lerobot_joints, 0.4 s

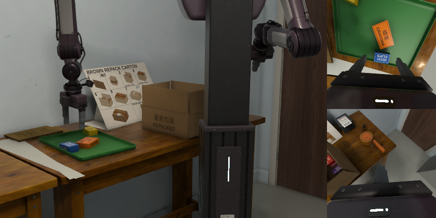R joints -37 5 1 134 -4 -59 4, 397 -233 284, 62 -1 -79, 6 -100 6, 0. L joints 9 91 -83 95 -13 -5 45, 173 529 106, 6 2 -100, -72 -69 -6, 87. Torso joints 926. Base. Camera -1512 312 520, 97 -7 -21, -8 -100 0
{"right_j1.pos": -36.7, "right_j2.pos": 5.4, "right_j3.pos": 1.2, "right_j4.pos": 133.7, "right_j5.pos": -3.9, "right_j6.pos": -58.6, "right_j7.pos": 3.6, "right_grip.pos": 0, "left_j1.pos": 9.3, "left_j2.pos": 91.3, "left_j3.pos": -83.1, "left_j4.pos": 94.9, "left_j5.pos": -12.6, "left_j6.pos": -4.6, "left_j7.pos": 44.5, "left_grip.pos": 79, "t1.pos": 925.8, "forward.pos": 0.0, "left.pos": 0.0, "turn_left.pos": 0.0}

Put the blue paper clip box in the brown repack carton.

{"right_j1.pos": -36.7, "right_j2.pos": 5.3, "right_j3.pos": 1.4, "right_j4.pos": 133.6, "right_j5.pos": -4.2, "right_j6.pos": -58.5, "right_j7.pos": 3.7, "right_grip.pos": 0, "left_j1.pos": 9.1, "left_j2.pos": 87.8, "left_j3.pos": -83.0, "left_j4.pos": 87.4, "left_j5.pos": -16.0, "left_j6.pos": 0.1, "left_j7.pos": 40.1, "left_grip.pos": 79, "t1.pos": 925.8, "forward.pos": 0.0, "left.pos": -0.1, "turn_left.pos": 0.0}
